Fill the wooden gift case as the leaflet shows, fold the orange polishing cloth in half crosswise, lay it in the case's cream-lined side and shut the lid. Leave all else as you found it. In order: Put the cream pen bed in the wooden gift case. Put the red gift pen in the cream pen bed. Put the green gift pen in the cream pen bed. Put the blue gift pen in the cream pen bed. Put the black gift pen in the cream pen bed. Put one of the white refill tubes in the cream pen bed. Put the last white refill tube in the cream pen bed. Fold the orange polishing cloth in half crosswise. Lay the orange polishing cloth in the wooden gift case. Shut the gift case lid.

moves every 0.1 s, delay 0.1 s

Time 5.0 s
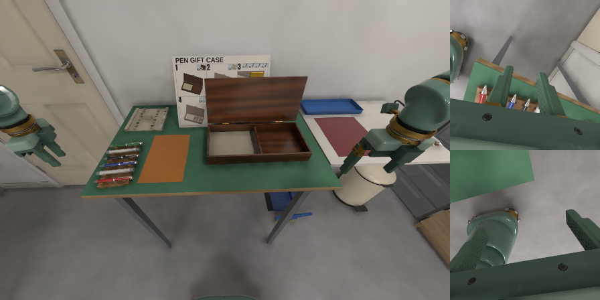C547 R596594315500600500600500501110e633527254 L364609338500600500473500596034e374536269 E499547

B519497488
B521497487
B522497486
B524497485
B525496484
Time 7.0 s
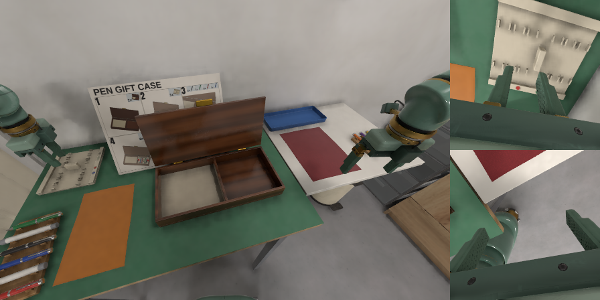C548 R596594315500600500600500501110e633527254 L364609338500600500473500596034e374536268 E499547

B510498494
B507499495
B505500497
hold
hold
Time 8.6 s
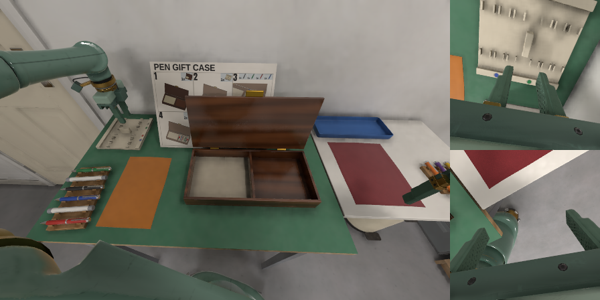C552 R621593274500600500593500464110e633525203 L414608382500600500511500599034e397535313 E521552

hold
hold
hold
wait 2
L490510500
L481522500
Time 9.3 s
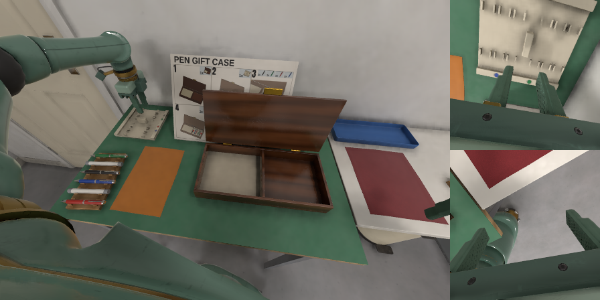C552 R623592269500600500592500460110e632525199 L420608385500600500515500599034e400535317 E523552

L482529500
L487529500
L494526500
L498521500
L499512500
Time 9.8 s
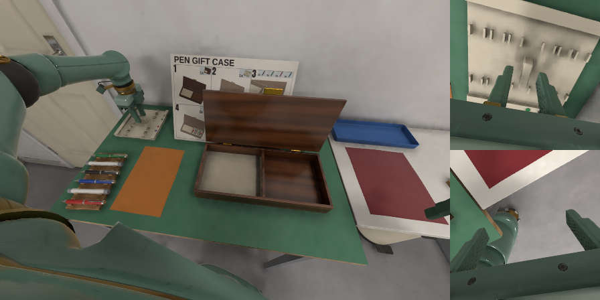C552 R623592269500600500592500460110e632525199 L413623385500600499515501599034e402543318 E523552

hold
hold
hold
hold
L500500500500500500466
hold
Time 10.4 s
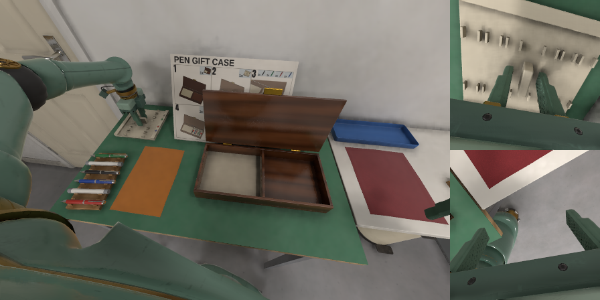C552 R623592269500600500592500460110e632525199 L412625385500600500515500599023e403543318 E523552

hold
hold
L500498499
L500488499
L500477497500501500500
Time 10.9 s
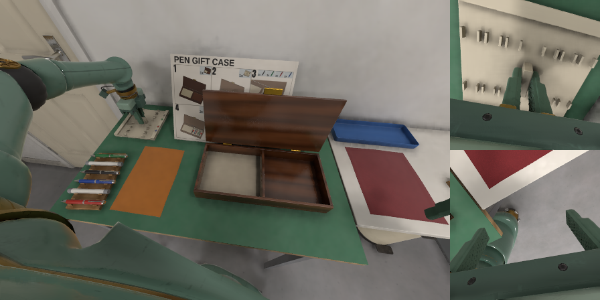C552 R623592269500600500592500460110e632525198 L413623385500600500515500599012e402542318 E523552

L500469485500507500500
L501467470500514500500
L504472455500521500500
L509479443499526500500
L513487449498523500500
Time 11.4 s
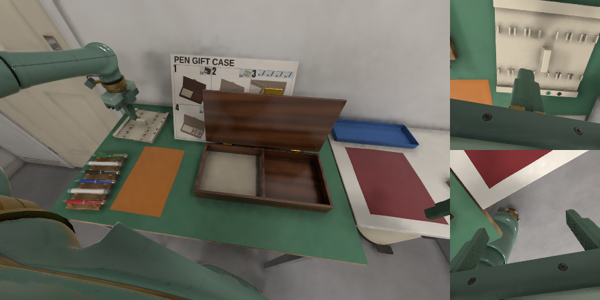C552 R623592269500600500592500460110e632525199 L415608367500600501543499590000e384536303 E523552

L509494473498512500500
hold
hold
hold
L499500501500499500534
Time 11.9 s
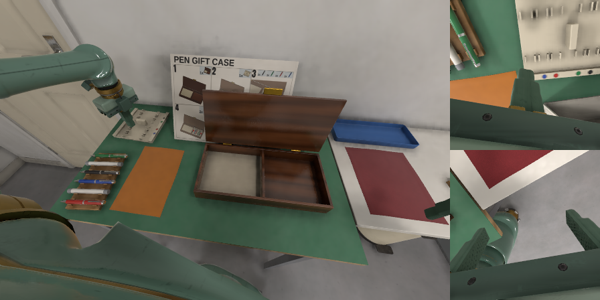C552 R623592269500600500592500460110e632525199 L417607360500600500552500585000e381537299 E523552

L498504510500495500500
L497508520500491500500
L495512529500487500500
L493515535501484500500
L493516536501483500500
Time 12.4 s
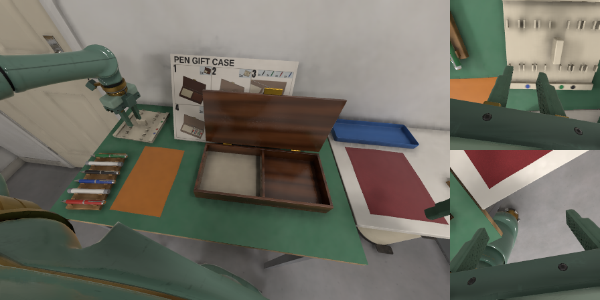C552 R623592269500600500592500460110e632525199 L415612373500600499535501594034e389537308 E523552

L494517533501485500500
L496519522501490500500
L498520509
L499518502
L499516500
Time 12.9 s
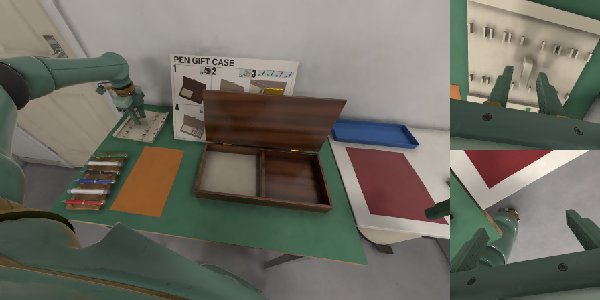C552 R623592269500600500592500460110e632525199 L413622382500600500520500598034e399542316 E523552

L500510500
hold
hold
hold
hold
L500499500500500500466
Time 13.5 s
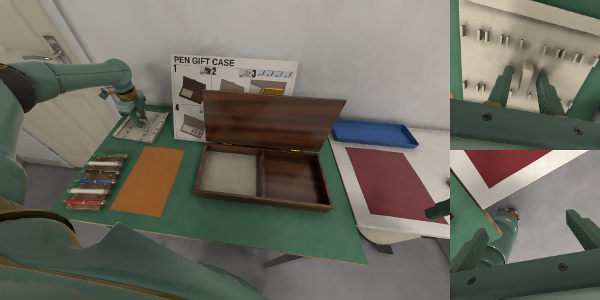C552 R623592269500600500592500460110e632525199 L413625383500600500521500598034e399543316 E523552

hold
hold
hold
L499498499
L499489499
L500477497500501500500
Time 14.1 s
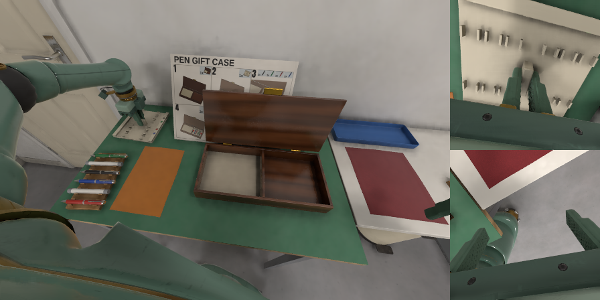C552 R623592269500600500592500460110e632525198 L413623382500600500521500598012e398542316 E523552

L501469486500506500500
L500467472500511500500
L504473456499518500500
L510480444499523500500
L519485441499524500500
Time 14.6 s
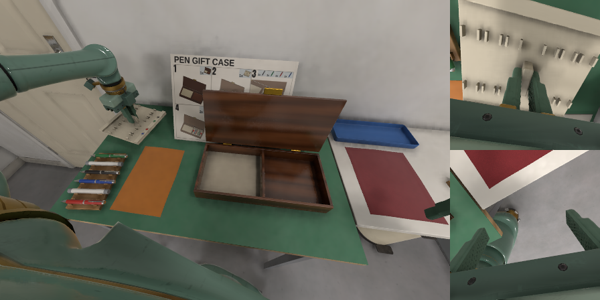C552 R623592269500600500592500460110e632525199 L415608365499600501545499589012e382537301 E523552

L527488443498524499500
L535490447498523499500
L540492450499522500500
L545493453499521500500
L549495457499520500500
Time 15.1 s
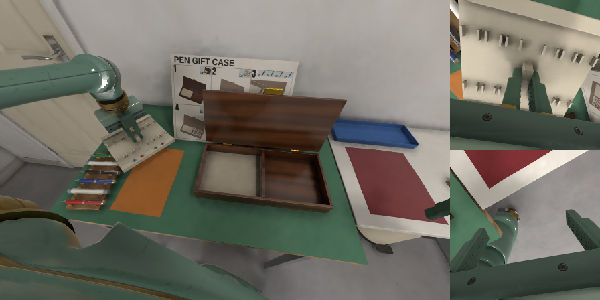C552 R623592269500600500592500460110e632525199 L434603337500600501578499563012e376538292 E523552

L553497462499519500500e517490527
L556498466499518499500
L558498470499517499500
L560500473499516500500
L561500478499515500500
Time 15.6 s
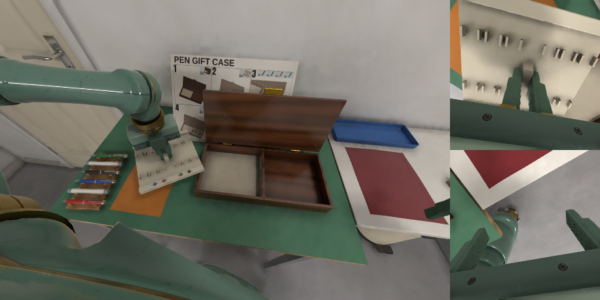C552 R623592269500600500592500460110e632525199 L464602319499600501594500535012e393533312 E523552

L563502481499515499500
L564503485499514499500
L565503489499513499500
L565503493500513499500
L565505497500512499500
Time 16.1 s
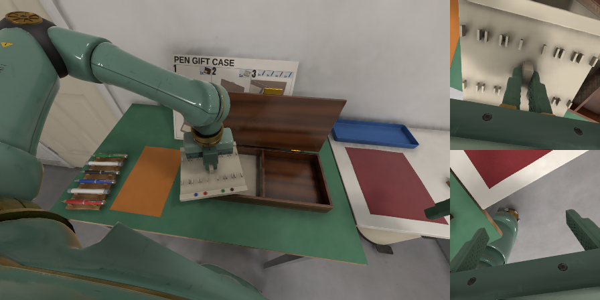C552 R623593269500600500592500460110e631525199 L498604312499600500600501509012e430530329 E523552

L565505501500511499500
L564506505500510499500
L563506509500509498500
L559506511500508499500
L547505510500507499500
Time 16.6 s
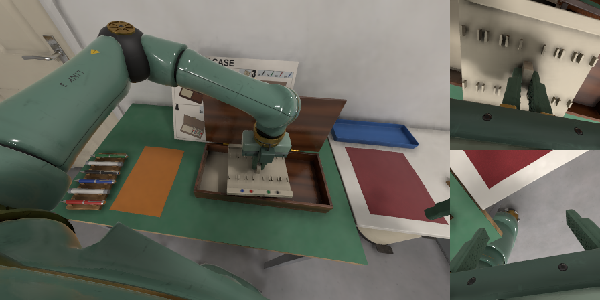C552 R623593269500600500592500460110e631525199 L534608316499600500600501490012e462535328 E523552

L533503507500505499500
L517502504
hold
hold
hold
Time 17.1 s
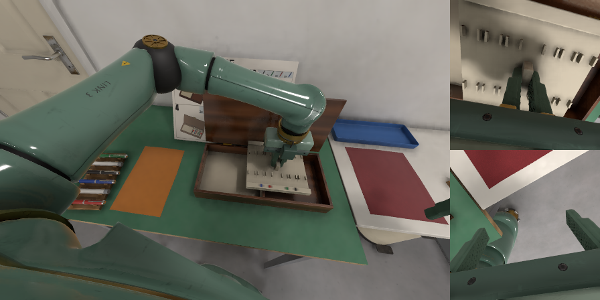C552 R623592269500600500592500460110e632525199 L540609318500600500599500487012e470537326 E523552

L510500497502500501500
L519501495504500502500
L523501493505501503500
L522502494504501503500
L519504496504500503500
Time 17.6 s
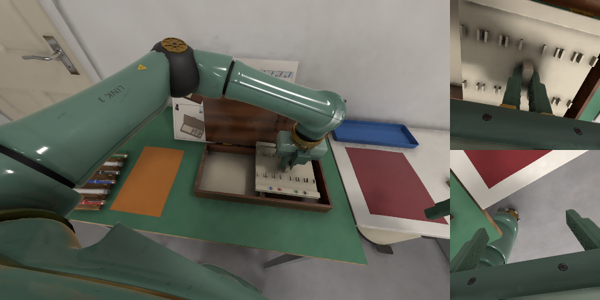C552 R623593269500600500592500460110e631525199 L549610315495600506599505487012e481537320 E523552

L517506497504500503500
L514504494
L510502492501500500500
L505503495
L502506497
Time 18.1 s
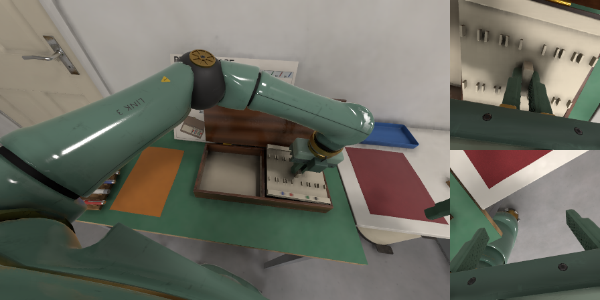C552 R623592269500600500592500460110e632525199 L556613313491599510599510487012e490539315 E523552

L501509499497500496500
L501513500495500494500
L499514501494500494500
L499512501494500495500
L499506501
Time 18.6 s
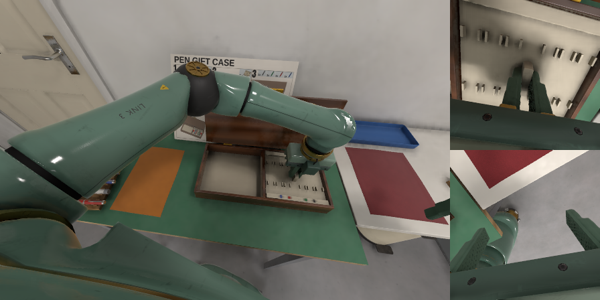C552 R623593269500600500592500460110e631525199 L555619313500600500599500486012e485545318 E523552

hold
hold
hold
hold
L499503500501500499500
L499507500503500499500
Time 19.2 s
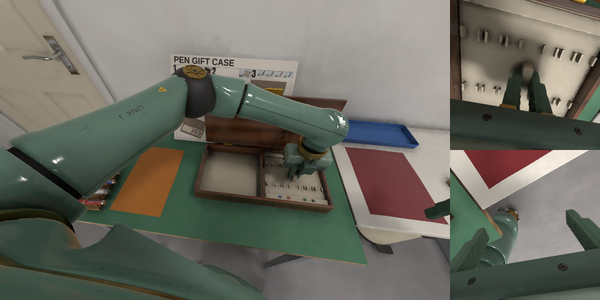C552 R623593269500600500592500460110e631525199 L555620313501600501599499486012e485546318 E523552

L499508500
L500506500
L500503500
hold
hold
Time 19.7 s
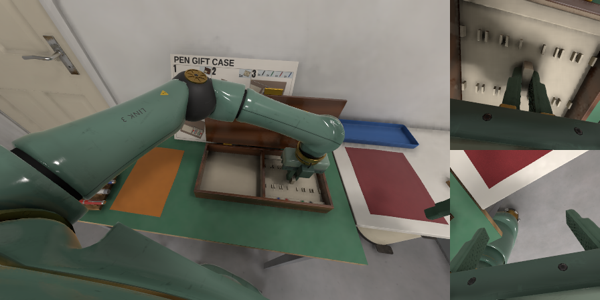C552 R623593269500600500592500460110e631525199 L555623313501600503599499486012e485548318 E523552

L499500500500500500515
hold
hold
hold
L500493499
L500481499
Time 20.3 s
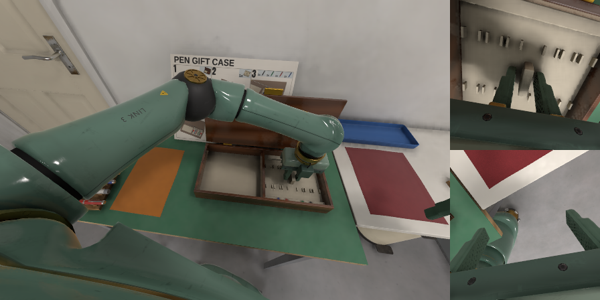C552 R623593269500600500592500460110e631525199 L555623313501600503599499486027e485547318 E523552

L495469499500501500500
L486462499500503500500
L470468500500507500500
L450483500500512500500
L437495501499515501500
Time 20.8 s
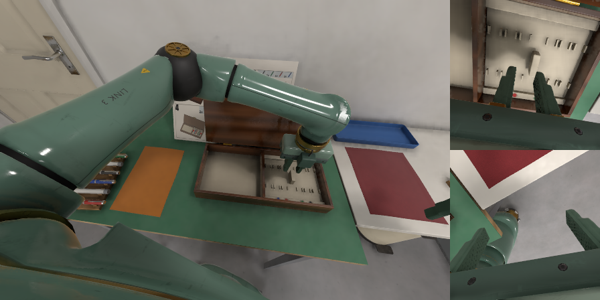C552 R623593269500600500592500460110e631525199 L542607313502600504597499476027e471536325 E523552

L434499502499516501500
L434501502499516501500
L435502503499516502500e436506505
L434503503499516502500
L434504504499516502500
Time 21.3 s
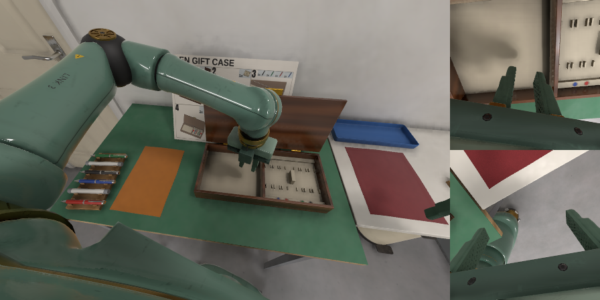C552 R623593269500600500592500460110e631525199 L511607315503600502587499451027e436538330 E523552

L434505503499516502500
L434505503500516501500
L433505502500516501500
L433505501499516502500
L434505500499516502500
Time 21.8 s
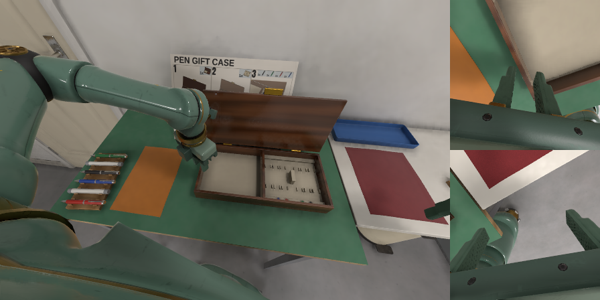C552 R623593269500600500592500460110e632525198 L476610318503600501568499427027e399541316 E523552

L434505498499516502500
L434505496500517502500
L434505493500517501500
L434504489499518501500
L435503486500518502500
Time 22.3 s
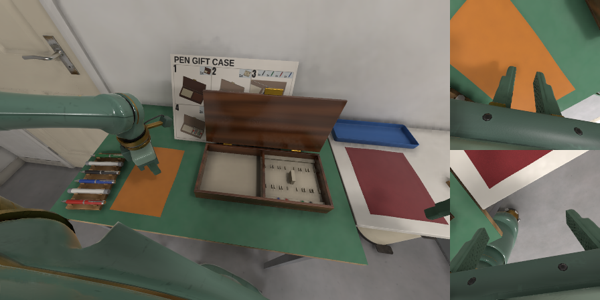C552 R623593269500600500592500460110e632525199 L441612316502600500542499409027e372540284 E523552

L437503481500517502500e477495428
L438502476499517501500e485498425
L441500472499518501500e493497426
L445499467500517501500e502496429
L454499468500514501500e507497439
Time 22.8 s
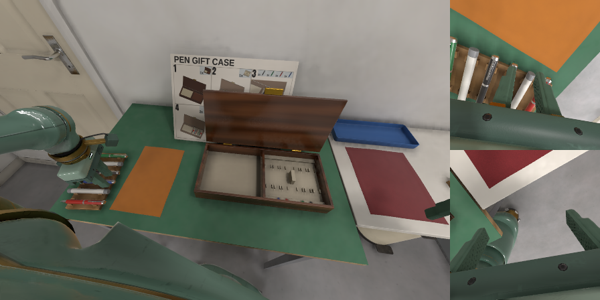C552 R623592269500600500592500460110e632525198 L405613303501600500507500400027e366537244 E523552

L466498475500511501500e508498453
L479499484499507501500e506499473
L490500493
hold
hold
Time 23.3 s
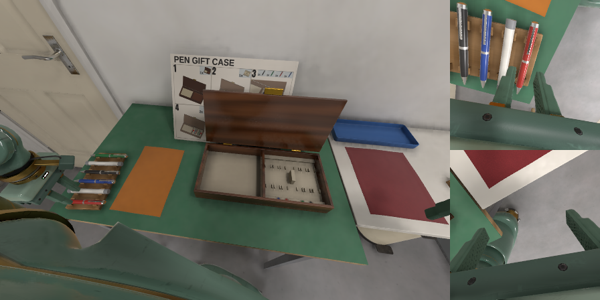C552 R623592269500600500592500460110e632525198 L395612296501600500496500400027e368537231 E523552

hold
L500513499
L501525499
L501526499e499513505
L500521499e500513504
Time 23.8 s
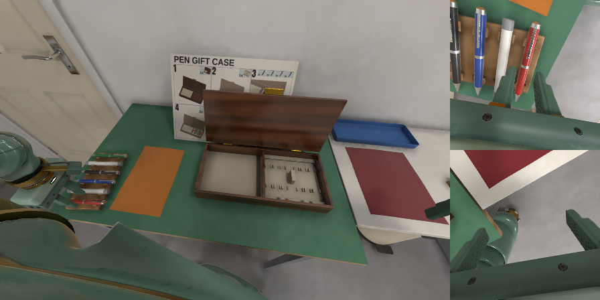C552 R623592269500600500592500460110e632525198 L395620295500600499496499400027e368540233 E523552

L500512500
hold
hold
hold
L500500499500500500482
hold
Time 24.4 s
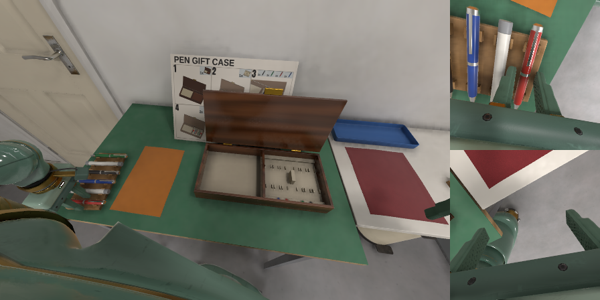C552 R623592269500600500592500460110e632525199 L395624296500600500496500400015e367542234 E523552

hold
hold
L500497500
L500487500501500500496
L502477502500499500500
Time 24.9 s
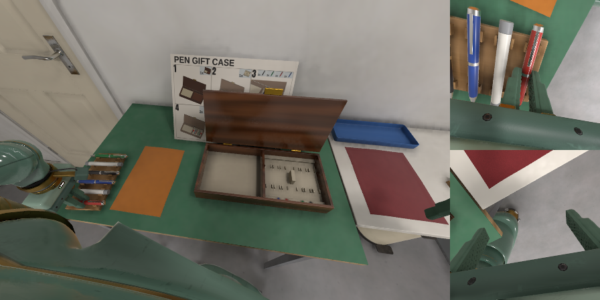C552 R623592269500600500592500460110e632525199 L395623296500600500496500400012e368541233 E523552

L513473510499494500500e496489513
L527475521499488500500e493492534
L541485529499483500500e493495557
L552495531499480500500e497500572
L559498528499479500500e504503577
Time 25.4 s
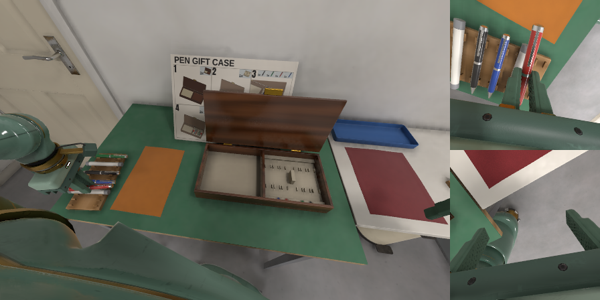C552 R623593269500600500592500460110e632525199 L409612305500600498517499401012e365537256 E523552

L562498522499479499500e512506575
L563497516499480498500e519507570
L564496512499480498500e526507567
L565495508499480498500
L565495505499481498500
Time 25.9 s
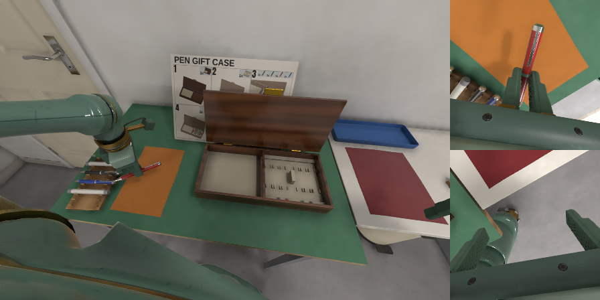C552 R623592269500600500592500460110e632525199 L447610315502600496556495417012e378541295 E523552

L565495502499482498500
L566495500500483498500
L566495498500483498500
L566495496500484498500
L565496495500484498500
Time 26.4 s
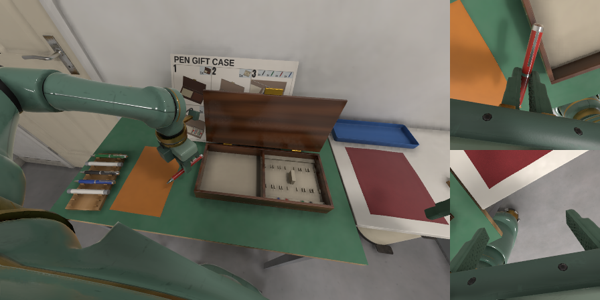C552 R623592269500600500592500460110e632525199 L479608314505600495577494437012e408542322 E523552

L565497495500484498500
L565498496500484498500
L565499496500485497500
L565500497500485497500
L565500498500485498500
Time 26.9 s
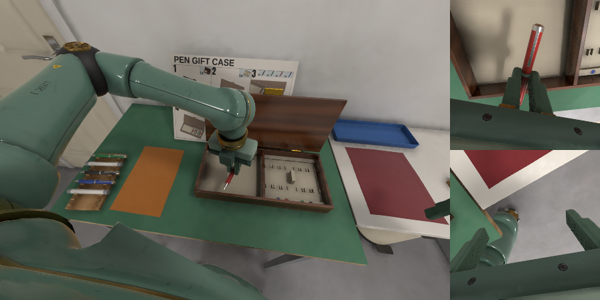C552 R623592269500600500592500460110e631525199 L514608311508600496592492461012e444541330 E523552

L564502500500485498500
L560503501501486497500
L548503502501489497500
L533502502501492498500
L517501503
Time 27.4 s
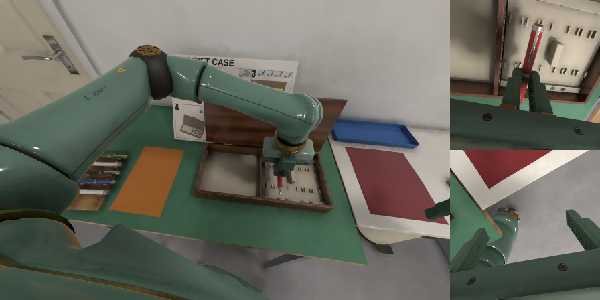C552 R623592269500600500592500460110e631525199 L546609309510599498598489486012e470542325 E523552

hold
hold
hold
L499499500
hold
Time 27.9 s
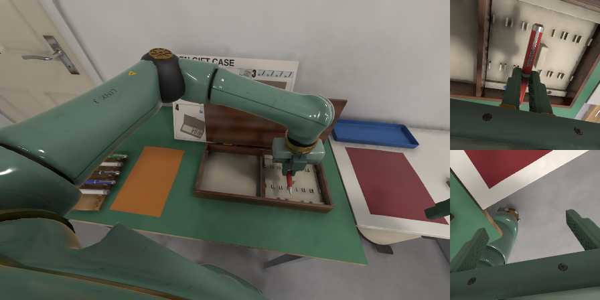C552 R623592269500600500592500460110e631525199 L548609310511599499598489486012e471542325 E523552

L500504503
L501512508
L502518509
L503520508
L502519504
